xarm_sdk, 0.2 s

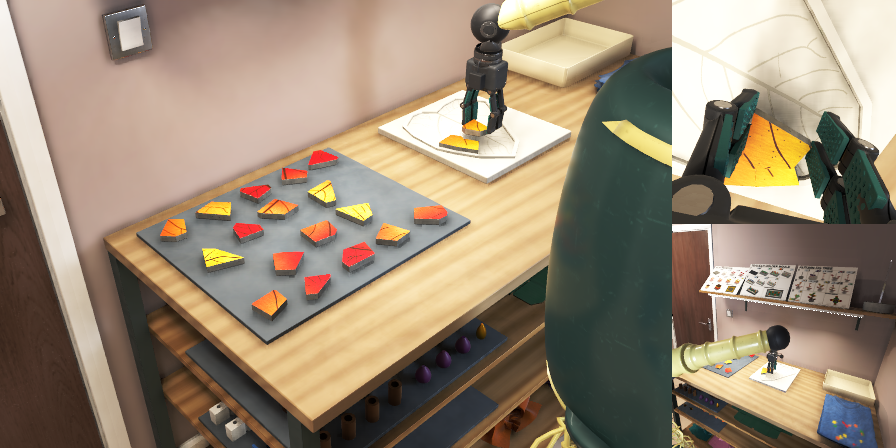R 694 -479 68, 0 1 -100, -100 -6 0, 56. Base. Camera -217 861 855, 60 -57 -56, -70 -71 -3
arm.set_servo_cartesian([693.5, -479.0, 67.6, 179.9, 0.4, -86.6])
arm.set_gripper_position(422)
base.move(0.0, 0.0, 0.0)

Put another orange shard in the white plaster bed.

arm.set_servo_cartesian([693.6, -479.3, 66.5, 179.9, 0.4, -86.6])
arm.set_gripper_position(358)
